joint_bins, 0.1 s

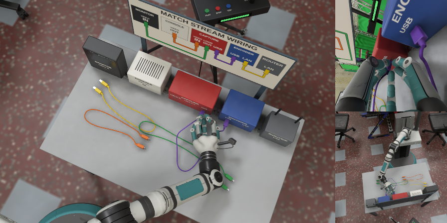R joints 39 74 57 95 64 84, 806 -312 53, 86 46 -23, -43 39 -81, 20, tips 0 -18 147, 16 -5 147, 10 14 146, -10 15 147, -18 -6 147. Torso joints 664. Base. Camera 394 -352 1403, 27 13 -95, 43 -90 0

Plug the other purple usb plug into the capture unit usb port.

126 121 142 143 121 114 32 128 128 128 128 128 128 128 128 128 128 128 128 128 128 128 128 128 128 128
